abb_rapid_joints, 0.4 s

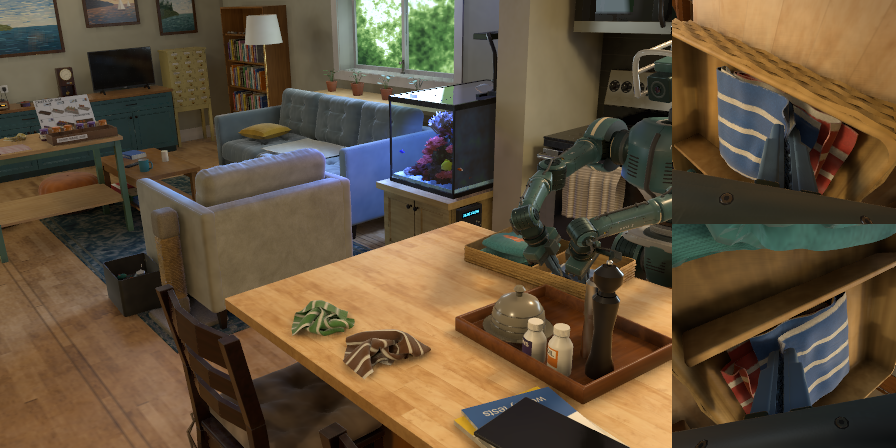R joints 83 -1 -96 24 116 -104 -63, 529 -55 43, -50 19 -84, -86 -4 50, 3. L joints 85 -1 -103 29 124 -99 -56, 523 33 39, -49 -21 -85, 86 3 -50, 3. Torso joints 458. Base. Camera 2108 972 843, -57 -75 -33, -78 62 -5
T_ROB_R: MoveAbsJ [82.9,-0.8,-95.7,24.5,115.9,-103.7,-62.8], vmax, fine, tool0;
T_ROB_R: g_MoveTo 2.9;
T_ROB_L: MoveAbsJ [84.6,-0.8,-102.7,29.0,123.6,-98.9,-55.9], vmax, fine, tool0;
T_ROB_L: g_MoveTo 2.7;
Set_torso [457.7];
Set_base [0.0,0.0,0.0];

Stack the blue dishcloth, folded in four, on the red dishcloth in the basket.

T_ROB_R: g_MoveTo 14.9;
T_ROB_L: MoveAbsJ [84.6,-0.6,-102.6,29.5,123.6,-98.8,-55.7], vmax, fine, tool0;
T_ROB_L: g_MoveTo 14.7;
Set_base [0.0,-0.1,0.0];
